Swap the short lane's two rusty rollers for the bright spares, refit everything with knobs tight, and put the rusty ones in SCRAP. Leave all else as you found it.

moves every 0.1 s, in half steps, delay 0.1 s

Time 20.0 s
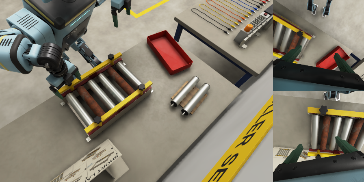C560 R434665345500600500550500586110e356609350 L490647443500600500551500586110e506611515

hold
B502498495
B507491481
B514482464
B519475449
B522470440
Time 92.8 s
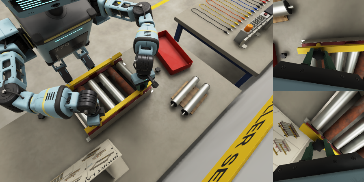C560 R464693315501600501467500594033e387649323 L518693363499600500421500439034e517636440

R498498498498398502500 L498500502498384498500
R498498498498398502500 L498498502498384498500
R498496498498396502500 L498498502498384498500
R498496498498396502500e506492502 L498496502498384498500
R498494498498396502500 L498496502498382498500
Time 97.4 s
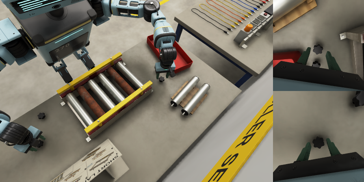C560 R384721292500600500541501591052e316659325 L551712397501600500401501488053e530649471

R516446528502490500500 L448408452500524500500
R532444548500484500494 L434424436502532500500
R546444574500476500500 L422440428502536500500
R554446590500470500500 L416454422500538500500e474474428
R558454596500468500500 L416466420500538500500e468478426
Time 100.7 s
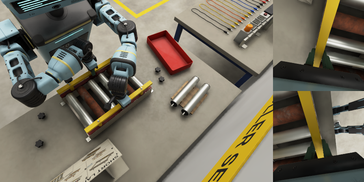C560 R444700391500600501434499575023e399649329 L491700340500600500434500575024e497645416

R500438500e500460506 L498432502
R500428500e500452506 L498424502
R500430500 L498426502
R498440498 L500440506
R488456482498492500500 L508456520500494500500
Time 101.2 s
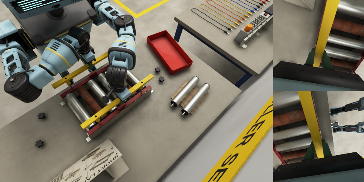C560 R444684391500600501434500575023e399640330 L491683340500600500434500575024e495638416

R472468460500482500500 L520466542500486500500
R454486436500472502500e428508458 L530482568500478500500
R442500416500464502500e402498456 L536494590500472500500
R436508410500462500500e386502458 L540502600500470502500
R434512410500464500500 L542506602500468502500
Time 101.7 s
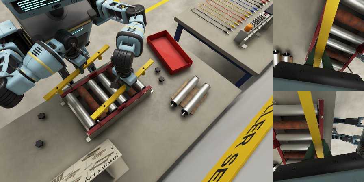C560 R431679373500600500416500554023e377639320 L499678360501600499419501559023e512633435

R434518410500466500500 L542512600502468500500e558496596
R436520410498466500500 L542516600502468500500
R436522410498468502500 L542518600502470502500
R436524410500470502500 L542520600500470502500
R438524412500470500500 L542522598500468500500
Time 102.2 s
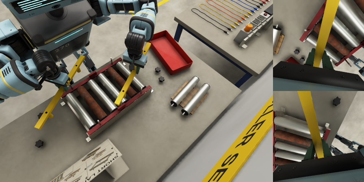C560 R414685348500600501403500524023e347649316 L510682387500600499406501533023e526634462

R436526410500472500500e398518518 L542526600502468500500
R438528410498474500500 L542528598502470500500
R438528412498476500500 L540530596500470500500
R438532414500478500500 L540536596500470500500
R438532412500480500500 L540536596502470500500
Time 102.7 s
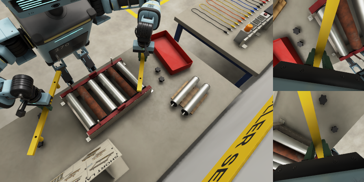C560 R396693324500600501400500500023e321654323 L521690414501600499400501504023e530641490

R438532414498482500500 L538542592502472500500
R440534414498482500500 L536550586500474500500
R440536412500484500500 L532562572500478500500
R440538414500488500500 L524568554500484500500
R440544414498490500500 L512576530
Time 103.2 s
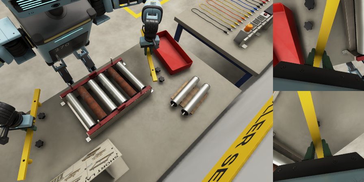C560 R381702302500600501401500485023e310656328 L530704434501600499402501483023e527648509

R444548420498492500500 L504574508500498500500
R454552434 L502564500e504510490
R466556450500498500500 L500552498
R482556474 L500528500
R496550492
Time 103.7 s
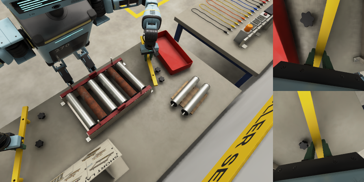C560 R368717284500600501402500480023e307659331 L530721436500600500402500480024e527653512

R502532500
hold
hold
R502506502500500500523 L500506500500500500523
hold
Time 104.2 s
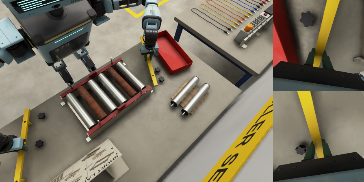C560 R368721284500600500402500480030e307660331 L530721436500600500402500480032e527653512

L500502500
hold
R502480500 L500490500
R502450500 L500476500
R508434510500502500500 L500464500
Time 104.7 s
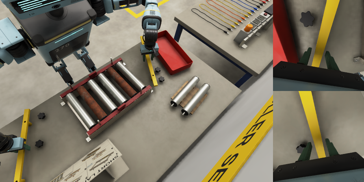C560 R368717284500600500402500480046e307659331 L531719436500600500402500480047e526653512

R518440528500508500500 L500460500
R536450550500514500488e502484496 L496456488500502500500
R552454572500520502500 L488456470500508500500
R564458588500524502500 L476456442502518500488
R568466596502526500500e514500488 L464460416502526500500e520470414
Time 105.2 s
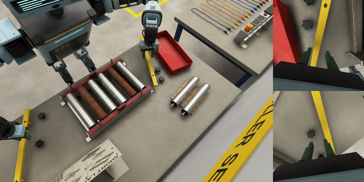C560 R379702300500600500400500495034e309656329 L528707430500600500401500487042e528649506

R570470596502528500500e540498476 L456464396500532500500e516468396
R570472598502528500500 L454470390500534500500e510470384
R570474598500528500500 L454476390500534500500
R572476600500528500500 L454474388498536500500
R572480600502530500500 L452480388500536500500
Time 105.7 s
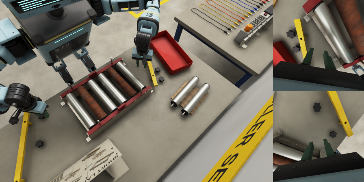C560 R396695324500600499402500518034e319656323 L517700403500600500401500516035e531643481

R570482600502530498500 L452482386500536500500
R572484600500528498500e608484476 L452484386498536500500
R572484600500528500500 L452486386498536500500e456488390
R572488602502530500500 L454490386500536500500
R572492600502530500500 L454492386498536498500
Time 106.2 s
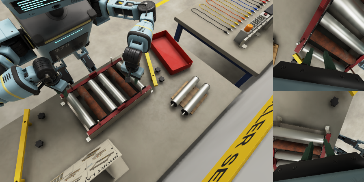C560 R418691355500600499412500547034e355652316 L503695369500600501414500552035e519640443

R572496600502530500500 L454498388498534500500
R572498602500530498500e626480524 L456502390498534500500
R570506600500528498500e622482536 L462512408498528498500
R570516598500528498500e618490546 L472522432498520498500
R562530586502524500500 L488534460500512500500
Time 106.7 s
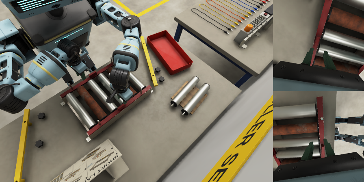C560 R437692382500600499427500569034e390648324 L491697342500600500432500573035e499643418

R546544562502518498500 L498538482
R526550536502512498500 L502540496498502498500
R510546514 L502534500
R502540502 L502526502500500500466
R500536498
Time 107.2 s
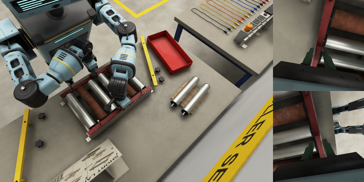C560 R444703392500600500434500575034e400654329 L491706340500600500434500575032e497649416

R500526498500500500466
hold
L498500500
hold
hold
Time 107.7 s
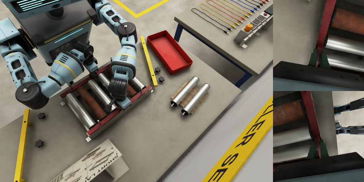C560 R444707391500600500434500575011e400656329 L491707340501600500434500575011e497649416

R500500500
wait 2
R500478500 L498478500
R500456500 L498452502
R500436502 L498428502
R500424500e502452504 L498420502
R500422500e500450504 L498420502
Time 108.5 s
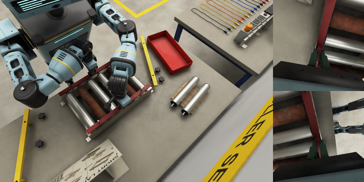C560 R444696391500600500434500575011e400649329 L491696340500600500434500575012e496642416

R496428498e496458502 L502430504
R488438480500492500500e478458492 L516446512
R474448456500484500500e446452478 L538466522
R460462434500476500500e424468466 L566486534
R448478416500470500500e402488458 L582504546
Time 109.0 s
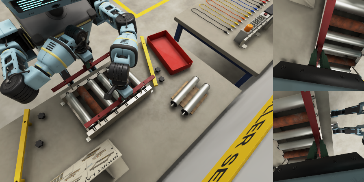C560 R440679385500600500428500569011e390638325 L497681344500600500434500575011e500636421

R444490408500466500500e394496462 L590510550
R442500408500464502500e392510466 L590524552
R444504408500464502500 L588528550
R442512408498464502500 L588534550
R444518408498464500500 L586540548
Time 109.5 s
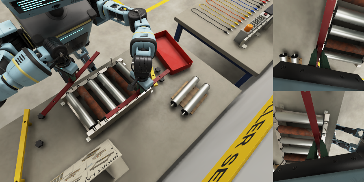C560 R425678360500600501409500542011e361642317 L521687357500600500434500575011e514640434

R444522408500466500500 L584546548
R446528412500466500500 L578552544
R446536414500466500500e412524510 L576558542
R448542416500468500500 L568568540
R450548418498468500500 L560576534
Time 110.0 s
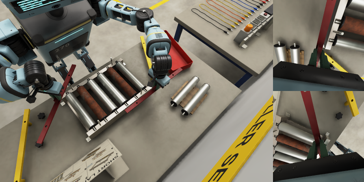C560 R409686335500600501401500510011e335651318 L543701370500600500434500575011e521648444

R452558424498470500500 L542582524
R456568430500472500500 L524580514
R462580438500476500500 L512572506
R470588450500482500500 L504556502
R480590468498488500500 L500530500
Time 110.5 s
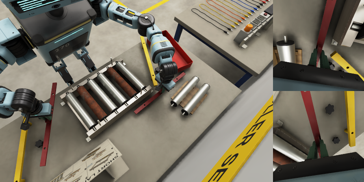C560 R397705316500600501401500485011e321659323 L551722375500600500434500575011e522659445

R488586484498492500500 L500510500
R496574494
R500558498
R502532500
hold
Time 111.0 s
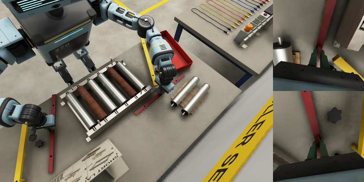C560 R395725312500600500402500480011e320664324 L551725375500600500434500575011e522659445

hold
R500506502500500500523 L500502500500500500523
hold
hold
R500498500
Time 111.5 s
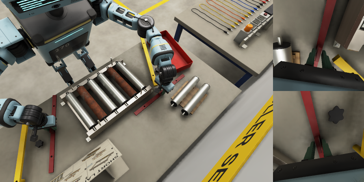C560 R395725313500600500402500480034e320664324 L551725375500600500434500575034e522659445

hold
hold
R500492500 L500490498
R500478500 L500470500
R500464500 L498450500
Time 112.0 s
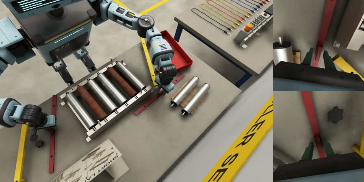C560 R395723313500600500402500480034e319663324 L551722375500600500434500575034e522658445

R500458500 L500440500
R512454504502498500500 L486438500500488500500e504462504
R534452512502492500500 L462436500500466500500
R556452520500486500524 L440444498500444500524
R570460528500482500500e572488474 L424460496500430502500
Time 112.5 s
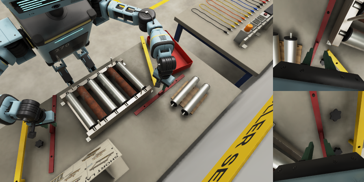C560 R402711315500600500403500474034e326661321 L543706374501600500418501557034e524648448

R578468530500480500500e580490476 L416472496500422502500
R582472530500478500500e586498480 L412478498500418500500
R584476530500478500500e588496484 L410482496498420500500
R584480532500478500500 L408490496500420502500
R590482534500478500500 L406492496500420502500
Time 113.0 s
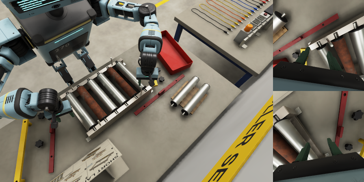C560 R424703324500600500411500455058e349660316 L519700373501600500401501487058e524643450

R596484536500478500500 L404498496500420500500e488480484
R602488538500476500500 L414502498498428500500
R606492540498476500500 L430504498498444502500
R596496536498478498500 L456508498500464502500
R572500528500484498500 L482504498
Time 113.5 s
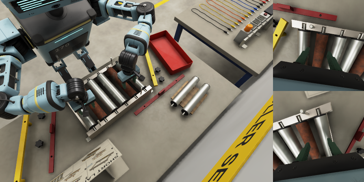C560 R452700334499600500423499437058e378658319 L499700373501600500424500435058e521640446

R542502516500492498500e538494512
R518502506 L498500500500500500500
hold
hold
L502500500
hold
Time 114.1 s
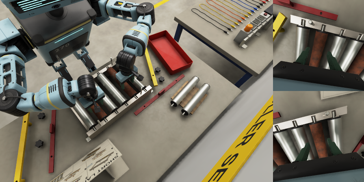C560 R457701336500600500425500434058e383658321 L498700373501600500425500434058e521640445

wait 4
L500502500
hold
hold
hold
R476504524 L478504524
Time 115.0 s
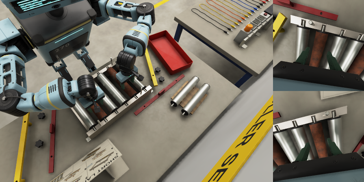C560 R457701336500600500425500434058e383658321 L498701373501600500425500434058e521640445

R454510548500498500500 L456510548
R450520554 L450518554
R460528544 L460530544500500502500
R478544524 L478546526
R494554508e494522500 L494554508e502520498
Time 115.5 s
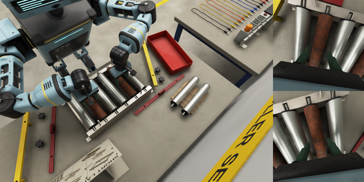C560 R447706347501600500426500433058e376663319 L488706383500600499425500434058e524643451

R498554500502500502500e498520502 L500554500
R500544500 L500546500
R500526500 L500528500
hold
hold
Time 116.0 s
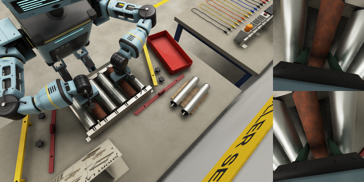C560 R447717347500600500425500433058e376667319 L488717384500600500425500434058e524647450

R500500500500500500478 L498500500500500500478
hold
L500500500
hold
hold
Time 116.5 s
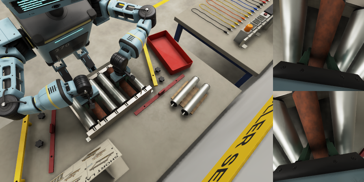C560 R447717347500600500425500433047e376667319 L488717384500600500425500434047e524647450

hold
R500478500 L500478500
R500454500 L500454500
R500428500 L500426498
R500412500 L500410500
R500406500 L500406500
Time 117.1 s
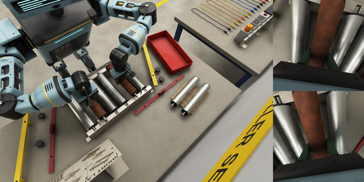C560 R447703347500600500425500433047e377661319 L488703384500600500425500434047e524641451

R500410500e504436500 L500410500
R500422500e504434502 L500422500
R498438498e498448502 L500438504
R486464486500502500500e486476498 L510460518500502500500
R472482466500508500500e460478492 L524478534500506500500
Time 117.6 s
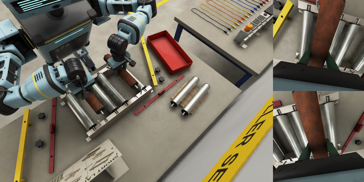C560 R446686346500600500425500434047e376648319 L489685385500600500425500434047e523632454

R454504444500512500500e436482488 L542498560500512500500
R440520426498516500500e418502486 L554512578500516500500
R430534420500518500500e412522488 L560524588502518500500
R428540416500518500500e408526492 L562532592502518500500
R430548418500518500500e418526498 L560538590500516500500e512530604
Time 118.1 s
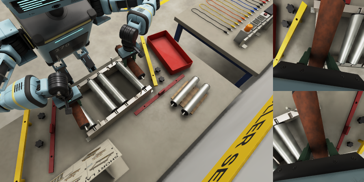C560 R432691328500600500417500444047e359648316 L502689403500600500416500445047e529636472

R436550424500518500500e428524502 L556542584500516500500e506526600
R452546442500514500500e448518504 L542540564500512500500
R464554460500508502500e464522504 L528548546502508500500
R482560480498504500500e484528502 L516550522
R494570494e494534502 L506558506
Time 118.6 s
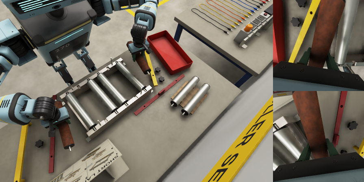C560 R418708312500600500411500455047e341656316 L514703421500600499411500455047e530646496

R498578502e500536502 L500574502
R502568500e502528502 L500576498
R500562502e502526502 L498570500
R500548502e500520502 L498556502
R500522500500500500500e504504500 L500542502
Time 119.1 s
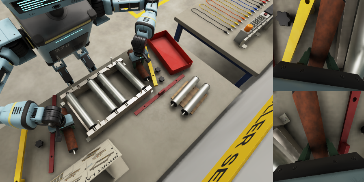C560 R418727312500600500411500455047e341665317 L514723421500600500411500455047e531653494

L500536502
R498502502 L498520500
hold
hold
R500506502500500500511 L500506500500502500511
hold
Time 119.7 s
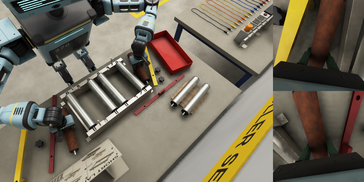C560 R418727312500600500411500455047e342664317 L514727421500600500411500455047e531655494

hold
L500500500500500500500
R500486498 L498484500
R498466498 L500458500
R500442500 L500438500
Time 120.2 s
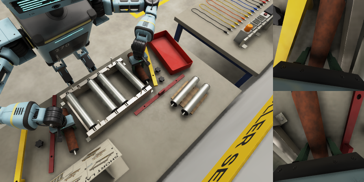C560 R418726312500600500411500455058e341663317 L513726421500600500410500455058e531654494

R500422500 L500432500
R500414500 L510438498500506500500
R500418500 L526456494500518500500
R500430500 L552472490500534500500e500484498
R502448500e502474500 L582484484502552500500
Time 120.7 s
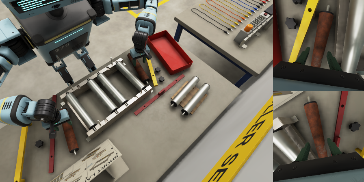C560 R418705312500600500411500455058e341656317 L517711421500600500407500464058e530649496

R500468500 L600492480502564500500
L608500478500570500500
R500500500 L608504480500568500500
L602500480500562498500
L584498484500550498500
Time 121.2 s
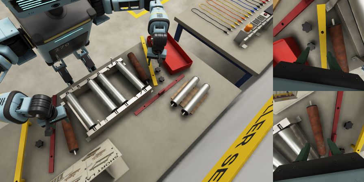C560 R418699312500600500411500455058e342654317 L545709415499600500403499523058e531648489

L564498488500536498500
L540500492500522500500
L516500498
hold
L500500500498500498500
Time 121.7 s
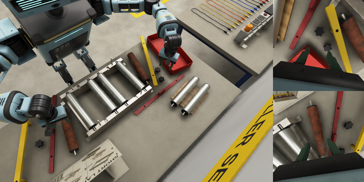C560 R418699312500600500411500455058e342654317 L557709413499600500411499545058e531649485

hold
hold
B501502498
B506507491
L502500500 B513514480
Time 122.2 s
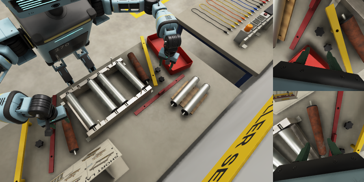C560 R417699312500600500410500456058e342654317 L557709412500600500411500546058e533649484

B520521470
B525526464
B529530459
B531531456
B530531456
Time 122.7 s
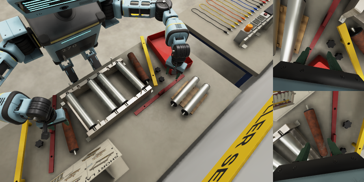C560 R417699308500600500405500468058e343654324 L569709390500600499418500557058e556649461

B527528460
B524524465
B518519473
B512513482
B505505492
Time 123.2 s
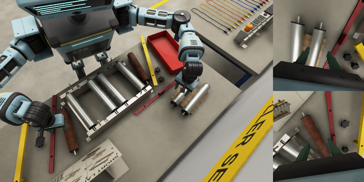C560 R417699305500600500402500480058e344654329 L578709366500600500426500567058e571649443

hold
hold
hold
hold
hold
